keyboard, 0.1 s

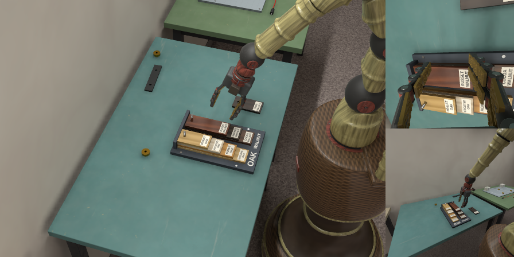R 98 1390 1299, -29 95 9, 89 30 -35, 70. Base. Camera 1487, -1 76 65, 100 1 0

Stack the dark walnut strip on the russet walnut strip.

> d12 r1 w11 k3 e10 j1
